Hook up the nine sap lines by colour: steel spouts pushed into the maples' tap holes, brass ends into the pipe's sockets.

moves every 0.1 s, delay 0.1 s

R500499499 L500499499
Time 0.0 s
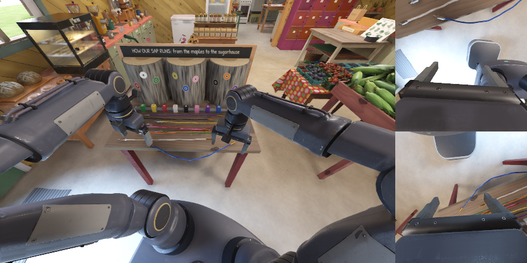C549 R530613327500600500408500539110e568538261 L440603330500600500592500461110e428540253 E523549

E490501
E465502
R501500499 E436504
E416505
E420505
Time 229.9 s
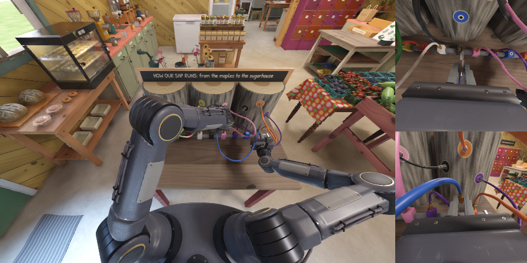C550 R591656382512510599598481490012e629603278 L526646377501587550600500499014e477552301 E500550

R498513527493501499500 L500503522501500501500
R496512520490500503500 L499504520
R495511513487499507500 L498505517
R494510509485497509500 L497505515
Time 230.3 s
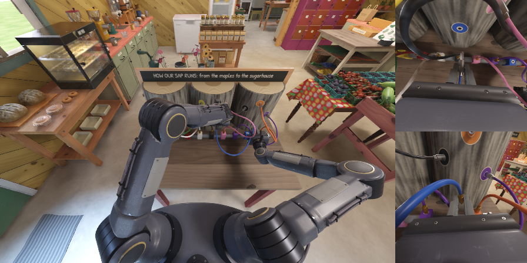C550 R590662393513521597598481491012e625604288 L526648386500586550600501499014e478558307 E500550

R494510507485497510500 L498504513
R494509506485497510500 L497505513
R494508505486498510500 L496506513
R495505504490498507500 L496506511
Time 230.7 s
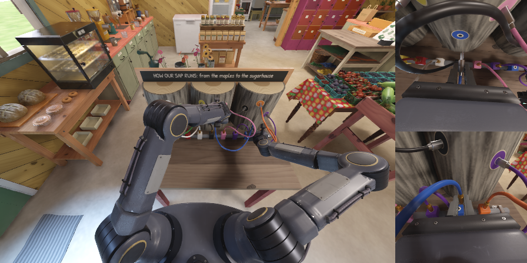C550 R588666396504542591600494498012e622595291 L525650392500586551600501499014e478562311 E500550

R496503502493499505500 L497505508
hold
L499499500
R499499499
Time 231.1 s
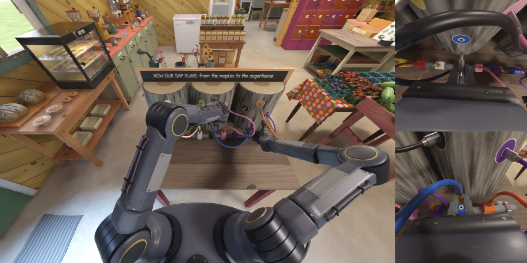C550 R587668397500550587600500500012e619590293 L525652395500586551600501499014e479565313 E500550

hold
hold
R498504499
R497509498
R497511498
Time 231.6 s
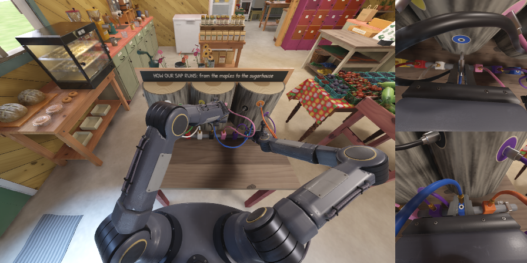C550 R587669397500550587600500500012e619591293 L525652396500586551600501499014e479565313 E500550

R498512498
R499512499
R498512498
R499513498498500500500e499507505
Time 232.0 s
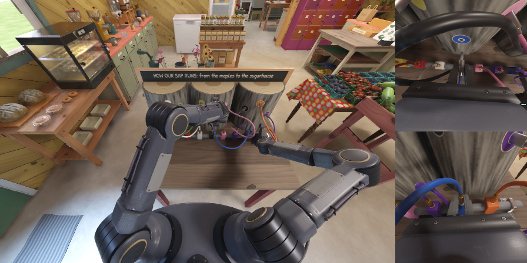C550 R587674397500549587600500500012e620596294 L525652396500586551600501499014e479565313 E500550

R500518497496500501500e497505507
R500518497495500501500
R500522496494500501500
R500523496
